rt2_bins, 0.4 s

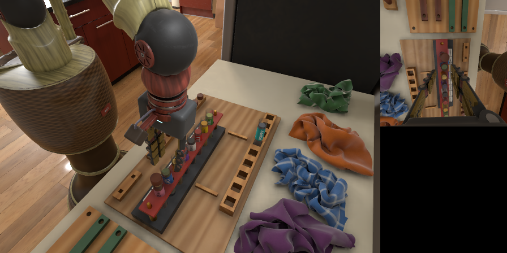R 601 -272 192, -13 3 -99, -97 20 13, 42. Camera 759 -543 595, -25 67 -70, 95 31 -4

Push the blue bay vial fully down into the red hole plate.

0 128 128 126 128 128 128 174
